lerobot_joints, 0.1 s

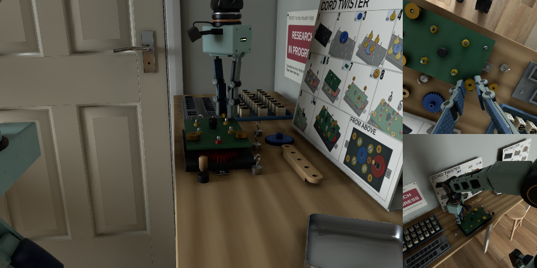R joints -33 31 -17 92 10 59 155, 518 191 68, 0 1 -100, -62 79 1, 22. Torso joints 282. Base. Camera 401 -610 261, 7 95 -30, 100 -8 -2
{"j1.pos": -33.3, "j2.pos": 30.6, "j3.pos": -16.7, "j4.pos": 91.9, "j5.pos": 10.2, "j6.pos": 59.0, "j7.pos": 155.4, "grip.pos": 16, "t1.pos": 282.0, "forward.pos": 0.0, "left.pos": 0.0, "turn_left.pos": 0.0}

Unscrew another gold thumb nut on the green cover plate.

{"j1.pos": -33.1, "j2.pos": 30.5, "j3.pos": -16.4, "j4.pos": 92.0, "j5.pos": 10.0, "j6.pos": 58.9, "j7.pos": 154.5, "grip.pos": 10, "t1.pos": 281.9, "forward.pos": 0.0, "left.pos": 0.0, "turn_left.pos": 0.0}
